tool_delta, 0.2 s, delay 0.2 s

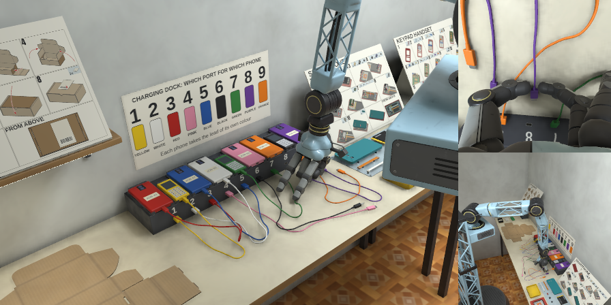R 199 818 1266, -11 99 4, -68 -5 -73, 11, tips 0 -19 157, 30 125 157, 0 16 160, -30 125 157. Base. Camera 822, -4 48 88, 100 8 0

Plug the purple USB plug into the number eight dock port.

R500501502500500500497t500502501i500501499m500496500r500501499 B500500500
